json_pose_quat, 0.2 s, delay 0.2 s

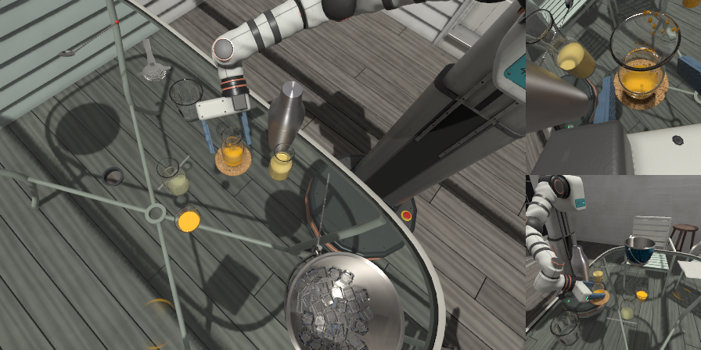R 371 -389 64, 41 69 -59, 86 -51 0, 84. Camera 633 -145 691, -32 -22 -92, -67 74 6
{"arm": {"position": [0.371, -0.389, 0.064], "rotation": [0.223, -0.776, -0.440, -0.392], "gripper": 0.084}}

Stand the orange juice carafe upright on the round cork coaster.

{"arm": {"position": [0.343, -0.437, 0.101], "rotation": [0.228, -0.777, -0.437, -0.391]}}
